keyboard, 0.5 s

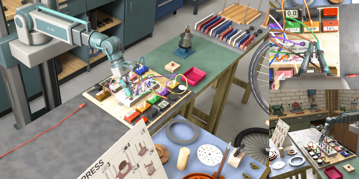R 16 879 1059, 38 86 -34, -66 0 -75, 5. Camera 960, 3 63 77, 100 -5 0

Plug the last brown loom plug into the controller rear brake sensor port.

> a1 f2 x5
